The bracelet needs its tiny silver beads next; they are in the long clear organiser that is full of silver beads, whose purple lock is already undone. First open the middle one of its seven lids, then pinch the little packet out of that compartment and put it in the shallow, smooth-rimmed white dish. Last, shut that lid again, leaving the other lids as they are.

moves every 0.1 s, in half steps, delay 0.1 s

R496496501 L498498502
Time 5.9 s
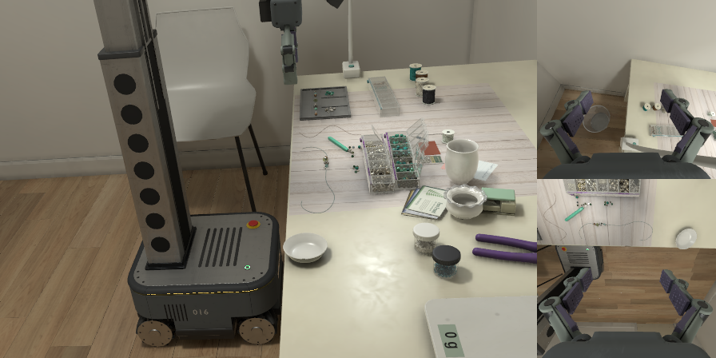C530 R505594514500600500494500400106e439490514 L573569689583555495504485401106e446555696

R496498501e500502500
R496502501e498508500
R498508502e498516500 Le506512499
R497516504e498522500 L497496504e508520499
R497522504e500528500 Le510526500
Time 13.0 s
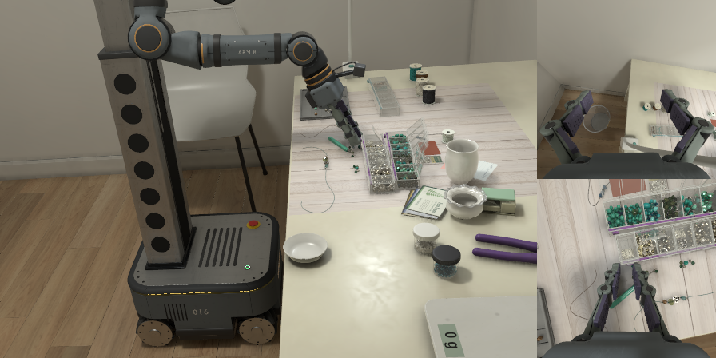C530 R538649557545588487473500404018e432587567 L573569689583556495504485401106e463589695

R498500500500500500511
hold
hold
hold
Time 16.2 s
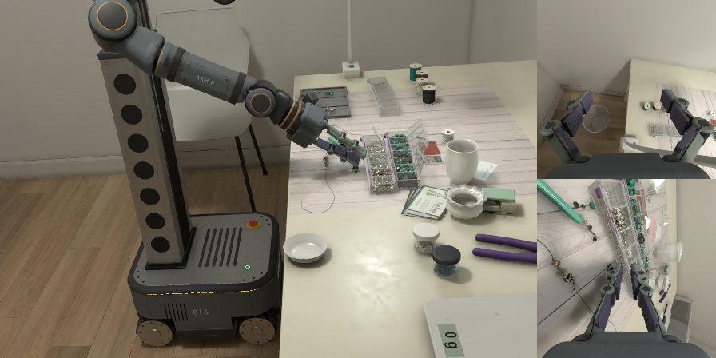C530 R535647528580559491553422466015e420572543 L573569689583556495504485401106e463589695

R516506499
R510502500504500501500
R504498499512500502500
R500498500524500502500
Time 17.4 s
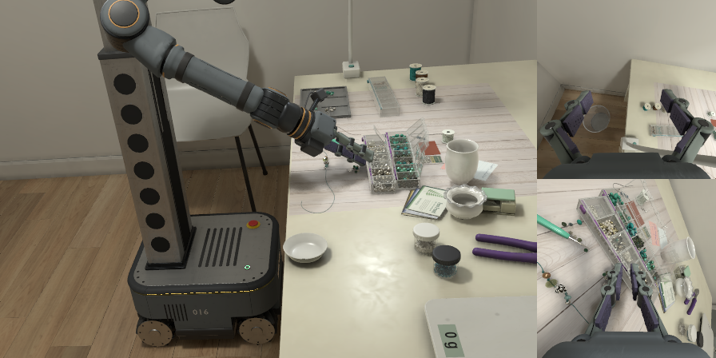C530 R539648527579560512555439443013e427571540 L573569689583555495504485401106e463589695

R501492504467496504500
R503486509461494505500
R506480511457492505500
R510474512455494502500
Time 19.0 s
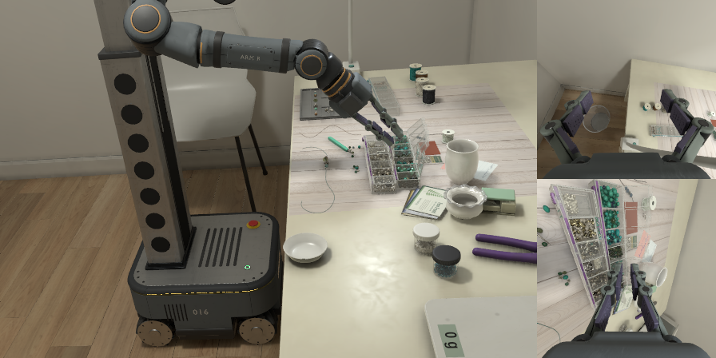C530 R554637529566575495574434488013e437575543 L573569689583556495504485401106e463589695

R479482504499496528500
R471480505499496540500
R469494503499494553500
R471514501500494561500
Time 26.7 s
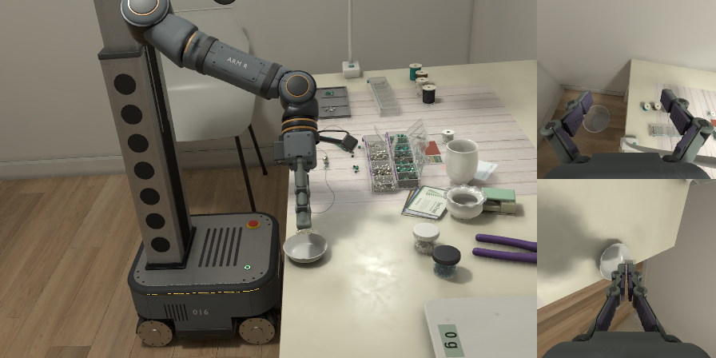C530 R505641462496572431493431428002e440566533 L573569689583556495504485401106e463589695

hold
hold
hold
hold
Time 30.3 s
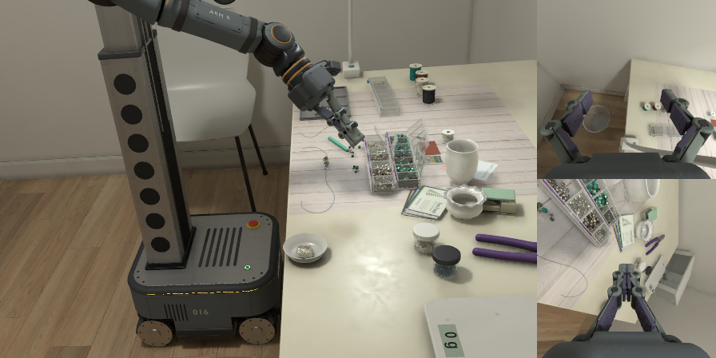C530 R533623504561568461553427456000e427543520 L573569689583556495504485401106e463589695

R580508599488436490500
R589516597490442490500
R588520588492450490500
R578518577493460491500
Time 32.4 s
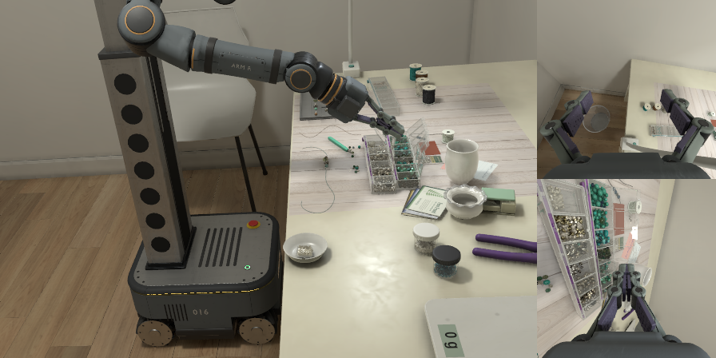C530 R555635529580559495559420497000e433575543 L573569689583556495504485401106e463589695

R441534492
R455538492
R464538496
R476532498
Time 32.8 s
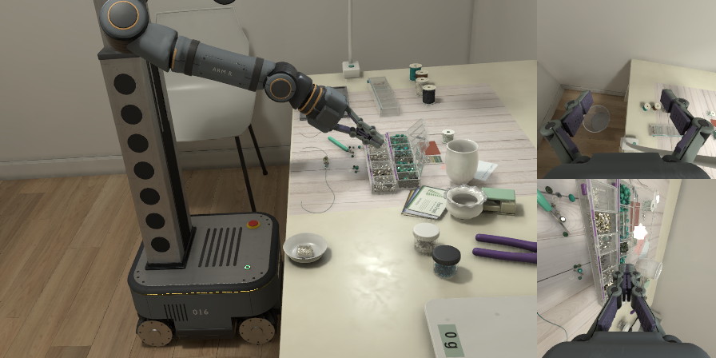C530 R545640528580560495560420496000e426572541 L573569688583556495504485401106e463589695

R484528501
R492522501
R496518501
R498514500
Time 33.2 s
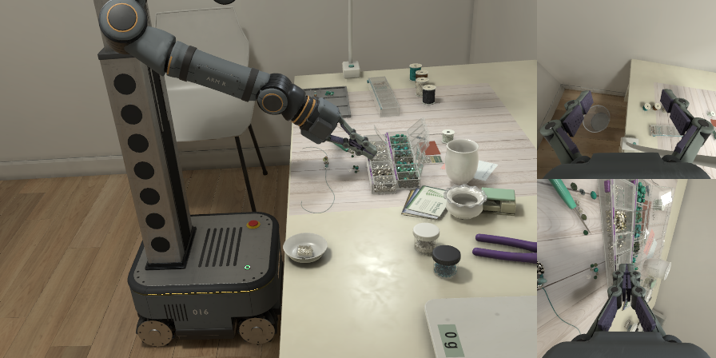C530 R542645528580560495560420497000e425573543 L573569689583556495504485401106e463589695

R496510501
R496500501
R493490505500500502520
R489478516501500506500
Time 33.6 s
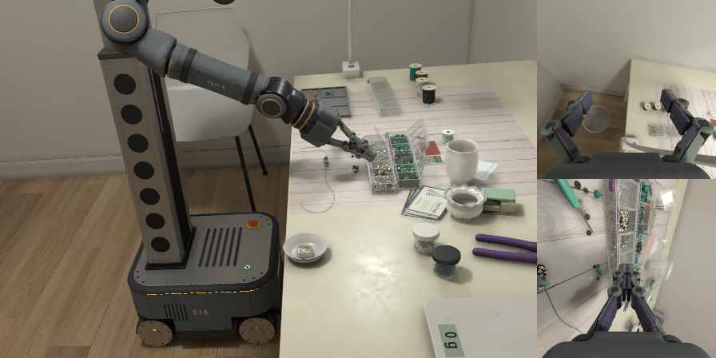C530 R542646527580559495559420497000e426574544 L573569689583555495504485401106e463589695

R487470530502502513500
R481472551502504523500
R477480571503506531500
R478486590503508541500
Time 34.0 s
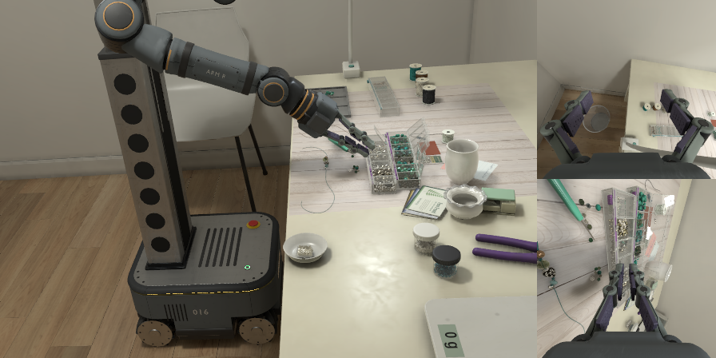C530 R540643532576565495565424496015e423572542 L573569688583556495504485401106e463589695

R483492599506510550500
R497494601505510554500
R507498599507510554500
R517500586506506548500
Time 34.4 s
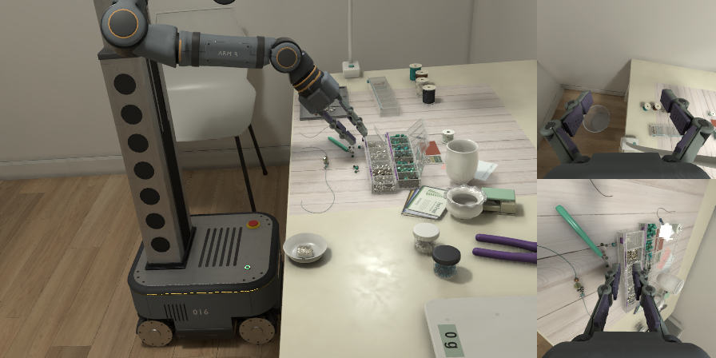C530 R537642546557582493581442490020e425578550 L573569689583556495504485401106e463589695

R522500571505504539500
R524502547503502527500
R524504525
R517502509
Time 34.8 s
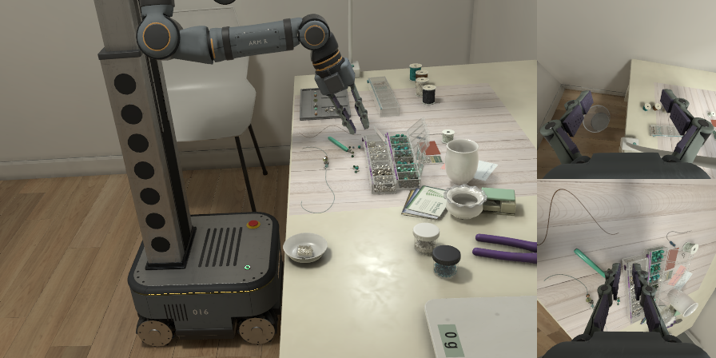C530 R541643558536593494592463485020e439586564 L573569689583556495504485401106e463589695

hold
hold
hold
R502506498
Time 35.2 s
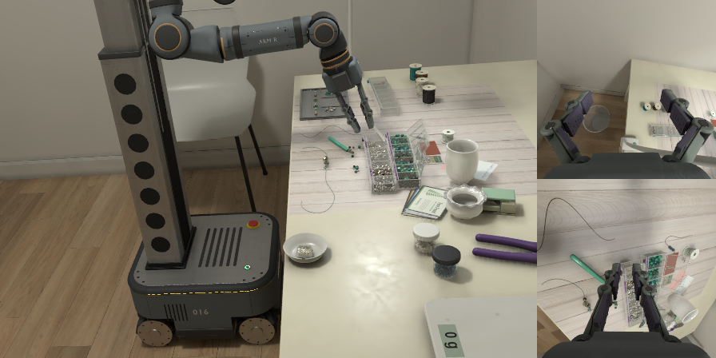C530 R543643559534594494593466485020e443587567 L573569689583556495504485401106e463589695

R507512497502502498500
R507518495
R505518497
R502514498
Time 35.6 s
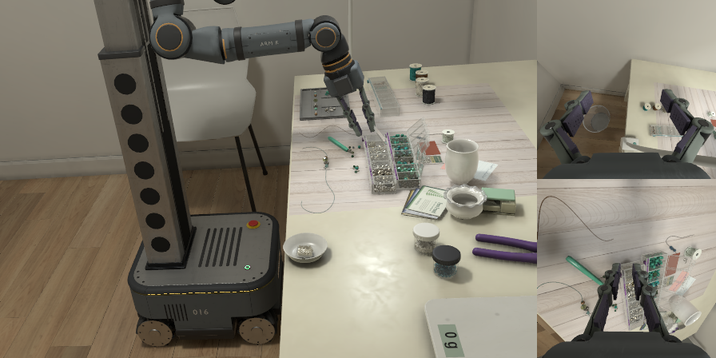C530 R544645559534594495593466484020e443587567 L573569689583556495504485401106e463589695

R500512500
R498508502500498500500
R498506502500494500500
R496506499500488500500
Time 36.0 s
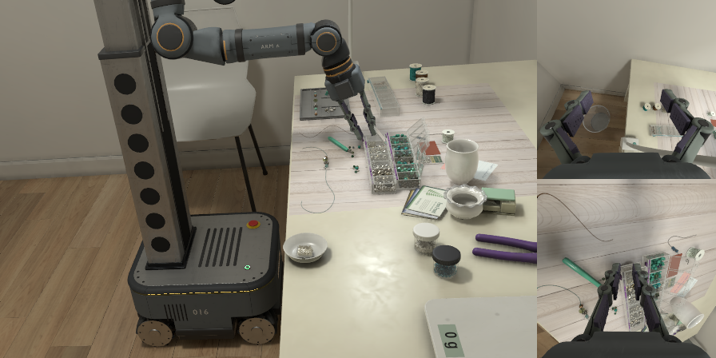C530 R544647558534594495592465484020e444587567 L573569689583555495504485401106e463589695

R496506497500480500500
R496506497500472502500
R497506495500468502500
R497504495500466502500
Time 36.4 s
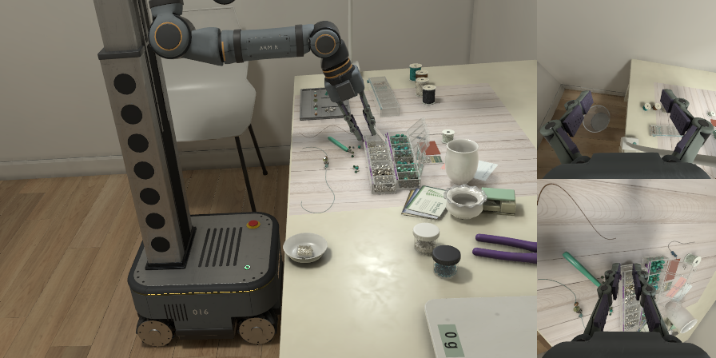C530 R544647558535594499594465495020e444587565 L573569689583555495504485401106e463589695

R497504495500466502500
R497504495500470502500
R495504495500474500500
R494498497500482500500
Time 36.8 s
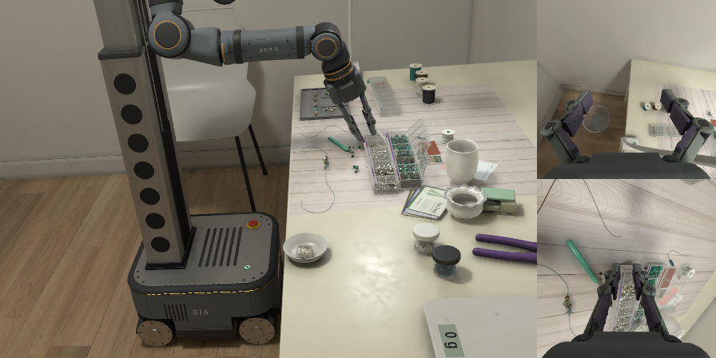C530 R544647558534594505593465512021e444585562 L573569689583556495504485401106e463589695

R494492499
R494484501
R493476503
R493478503
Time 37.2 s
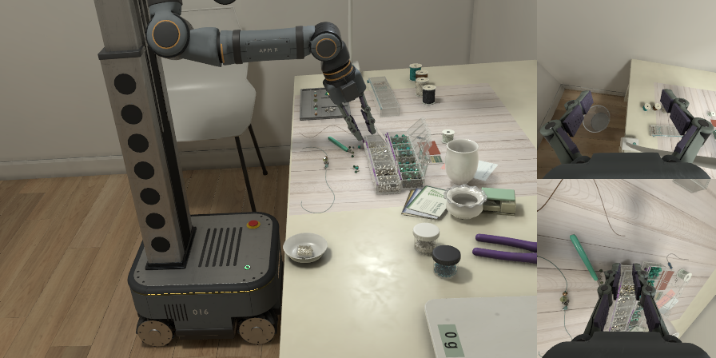C530 R544646557534594507592465518020e443585560 L573569689583556495504485401106e463589695

hold
hold
hold
R494494497500500498500
R489486492501502496500
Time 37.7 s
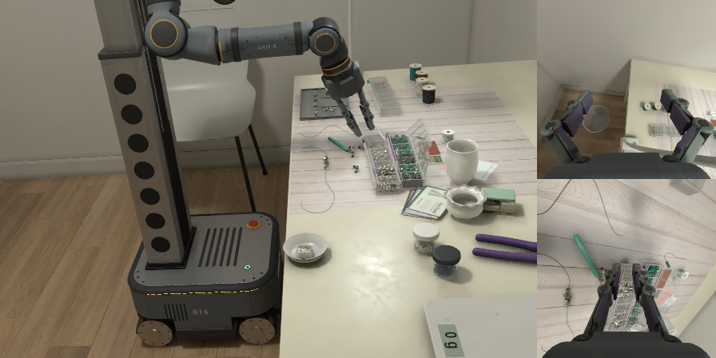C530 R543644557534594507592465518020e443584559 L573569689583556495504485401106e463589695

R478472484501504492500
R470458476502508486540
R462440471501510480540
R459428468502514476540
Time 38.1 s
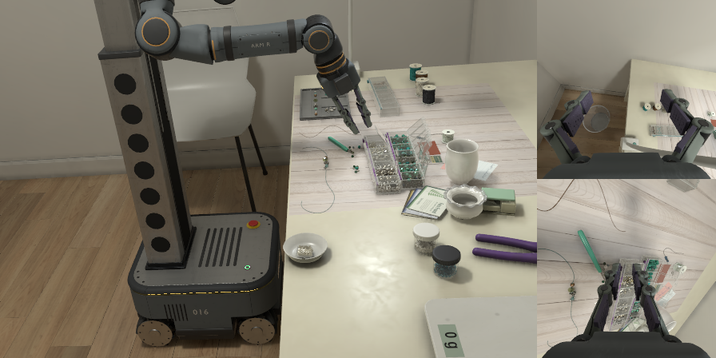C530 R540641555538592507591462516020e438582554 L573569689583556495504485401106e463589695

R460426475504514476540
R467432482504512478540
R475448492505508485540
R483464495502506490540
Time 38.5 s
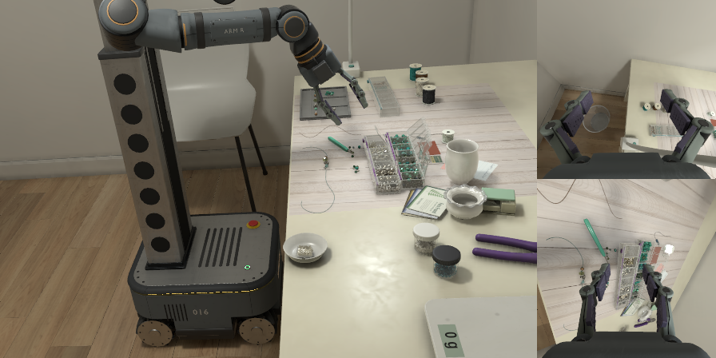C530 R534629550550586504586450508062e426567536 L573569689583555495504485401106e463589695

R490480500501502494530
hold
R498494502
R498496502500500500500
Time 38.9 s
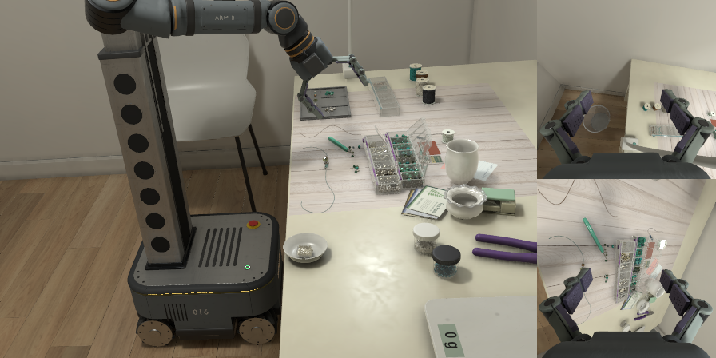C530 R532625549554584503584446506106e424558529 L573569689583556495504485401106e463589695

hold
hold
hold
hold
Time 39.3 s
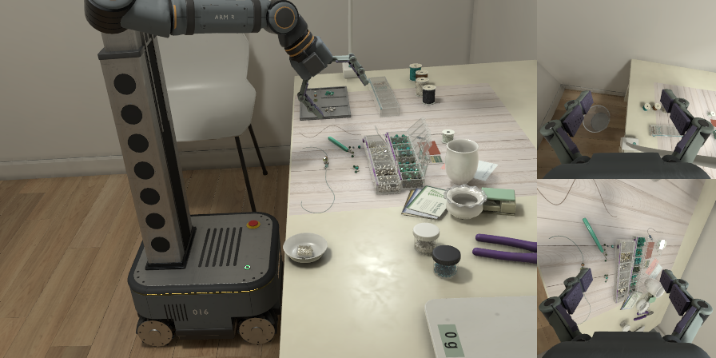C530 R532625549554584503584446506106e424558529 L573569689583556495504485401106e463589695

hold
hold
hold
hold
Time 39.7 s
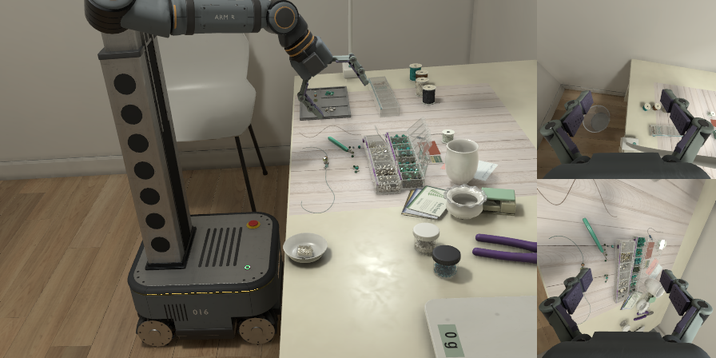C530 R532625549554584503584446506106e424558529 L573569689583556495504485401106e463589695

done
